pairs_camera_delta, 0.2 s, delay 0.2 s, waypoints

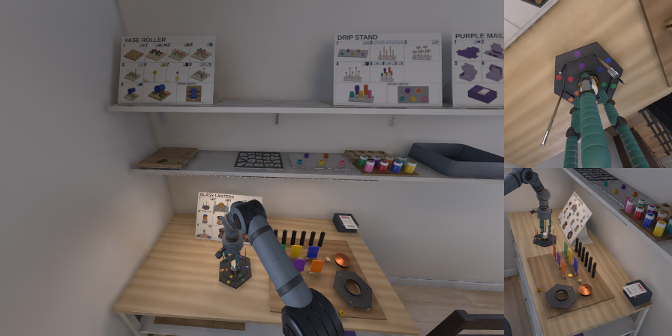R -92 497 886, 0 88 48, 100 -2 3, 48. Base. Camera 918, 0 -88 -47

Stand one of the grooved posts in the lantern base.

position x=+3 y=-77 z=-39 rotation rx=-0.5 ry=+0.4 rz=+0.6 grip=+22 | base forward=+1 left=+0 turn_left=+0.0
